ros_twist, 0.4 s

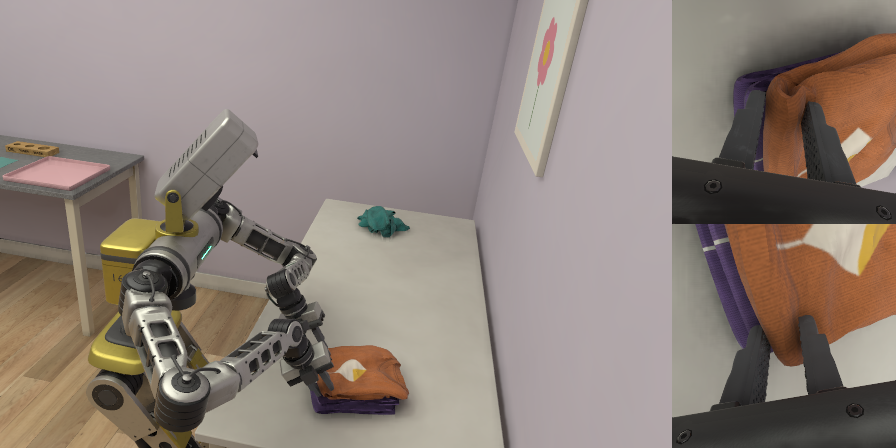R 446 -150 848, 43 25 -86, 84 22 49, 23. L 411 -9 849, 50 -1 -86, 86 -3 50, 29. Base. Camera 516 -1152 1735, -7 91 -41, 99 11 8

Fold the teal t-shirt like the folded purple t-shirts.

right_twist: {linear: {x: -0.032, y: -0.007, z: 0.002}, angular: {x: -0.04, y: 0.12, z: -0.01}}
right_gripper: {position: 0.029}
left_twist: {linear: {x: -0.032, y: -0.009, z: 0.000}, angular: {x: 0.00, y: 0.13, z: -0.05}}
left_gripper: {position: 0.029}
cmd_vel: {linear: {x: 0.000, y: 0.000}, angular: {z: 0.000}}
